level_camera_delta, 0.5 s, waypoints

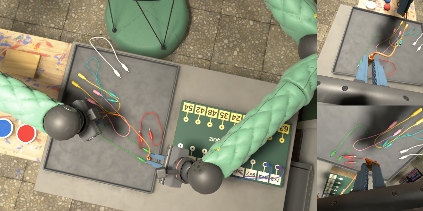R -196 928 74, 21 97 12, -49 0 87, 10. L -23 920 -50, -67 72 17, 25 0 97, 11. Base. Camera 1137, 0 99 13, 100 0 0

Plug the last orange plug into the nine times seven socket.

R639496433475426523490 L629500537501474507489 B500500500
